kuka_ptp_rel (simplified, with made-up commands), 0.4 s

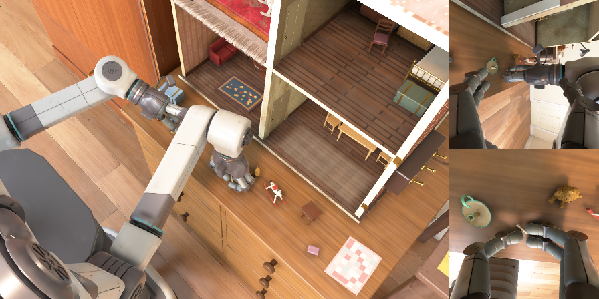R joints 16 -8 -20 91 -5 -99 99, 505 -133 -1, 0 0 -100, 20 -98 0, 3, tips 0 -10 129, 12 10 130, -12 10 130. L joints 5 6 -12 96 -114 61 -88, 502 -20 122, 31 -85 -42, -6 -46 89, 118, tips 0 68 145, 12 -67 147, -12 -67 147. Torso joints 210. Camera 176 -462 948, 35 37 -86, 71 -70 -1

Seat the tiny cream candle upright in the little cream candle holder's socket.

R: GRIP(0.0)
R: SET_thumb({thumb_x 0.0, thumb_y 0.1, thumb_z 0.1})
R: SET_index({index_x 0.0, index_y -2.6, index_z 0.3})
R: SET_middle({middle_x 0.0, middle_y -2.6, middle_z 0.3})
L: GRIP(117.9)
